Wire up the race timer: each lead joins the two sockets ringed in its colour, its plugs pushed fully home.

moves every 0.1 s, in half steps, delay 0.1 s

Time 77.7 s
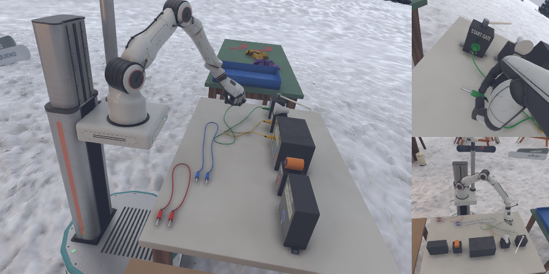C530 R557664620506598518592501461000t524551654i526581656m509564588r485561579l469560572e474533553

R501460383505550503500t501507497i501493496m500500501
R503478375505554503500t502509496i502491495
R503490375505554503500t502510496i502490495
R501498374505554503500t502511495
R500504371504556500500i502490495
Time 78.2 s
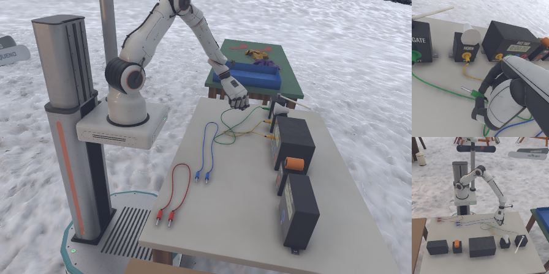C530 R558658591512597520567507426000t525552654i526581656m509564589r485561579l469560572e473525544

R504508373504556500500i502489494
R506512374504556500500
R508514373505556499500
R512518378504554498500
R517522383504552498500
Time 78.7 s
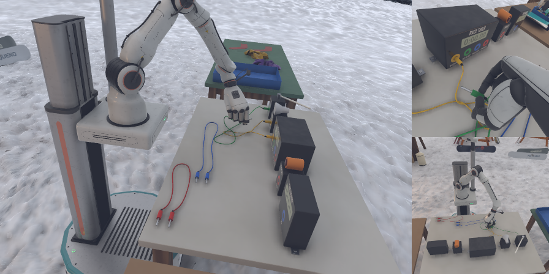C530 R561661557523596518521513403000t525552654i526581656m509564589r485561579l469560572e477521534

R522528393504548498500
R528532408502536497500
R534534429499522497500
R531534453498510499500
R528528475
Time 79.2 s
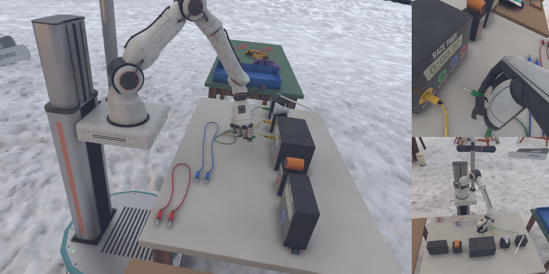C530 R571670531530595512488516402000t525552654i526581656m509564589r485561579l469560572e490528526

R516516488
hold
Rt501509497i502491496
Rt501505498i501494497m500500499
R501498498500502500500t501504499i501495498
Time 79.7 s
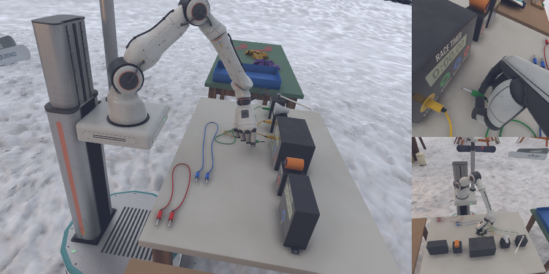C530 R573673530530595511488515402000t525552654i526581656m509564589r485561579l469560572e492530526

R510498499501506498500
R520498498501508498500
R525498496
R526498494t501506498i501494497m500500501
R523498492501500498500t501505498i501495497
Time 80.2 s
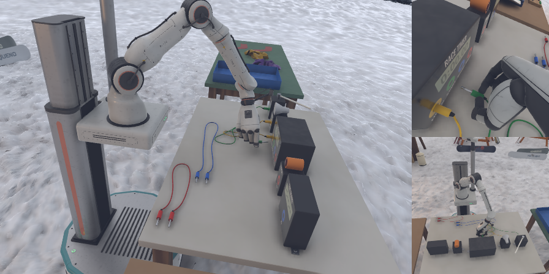C530 R578673529531595510484516403000t525551654i526581656m509564588r485561579l469560572e494532526

R522496494
R518496497
R514498496
R511498497
R509498496
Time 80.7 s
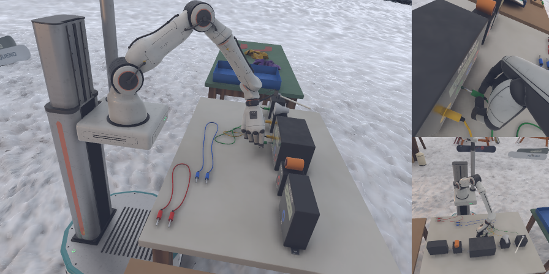C530 R583673529531594511484516403000t525551655i526581656m509564589r485561579l469560572e496535526

R506498497
R504498498
R504496498
hold
R501498498
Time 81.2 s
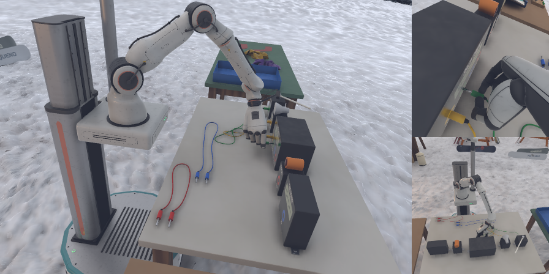C530 R585672528532594511484516403000t525551655i526581656m509564589r485561579l469560572e497536525

hold
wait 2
R498496499
R503492499
R504492500
R505496499
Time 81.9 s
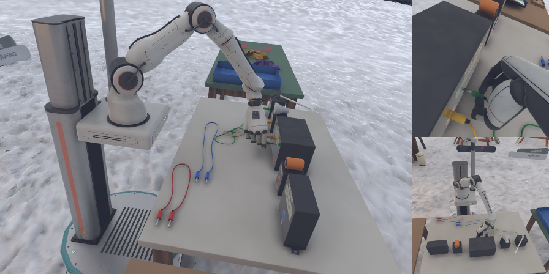C530 R586672528532594511484516403000t525551654i526581656m509564589r485561579l469560572e497536525

R505502496
R501506494t501506497
R500506496t501507497i501494498
R502504497t501508497i501493497
Rt502509497i501492497
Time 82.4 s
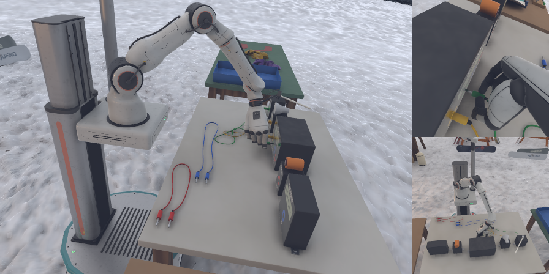C530 R587672528532594511484516403000t524552654i526581655m509564589r485561579l469560572e498536525

R504498498t502510496i501491496
Rt503511495i502490495
hold
hold
R506498497t503518491i503483490m500500501r500500501l501499501
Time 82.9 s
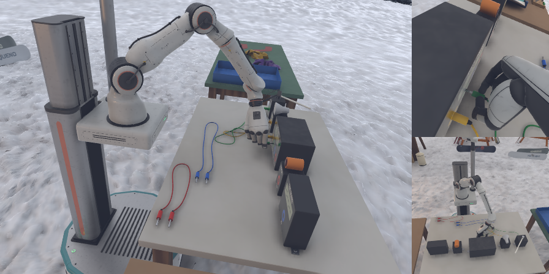C530 R587672528532594510484516403000t524552654i526581656m509564589r485561579l469560572e498536525

R513498498t504528484i505474483
R516498496t505529483i506473482
R519498495i506472482
R524496495m500500499r500500499l500501499
R526496494
